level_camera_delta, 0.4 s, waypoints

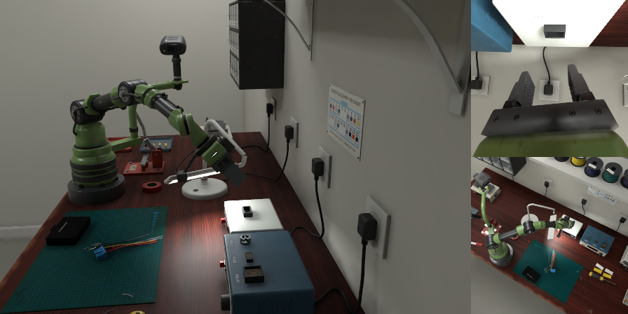R -3 375 960, 67 74 -4, -15 19 97, 58. Camera 543, 0 32 95, 100 2 0

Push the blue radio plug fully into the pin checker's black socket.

R518559504522519484500
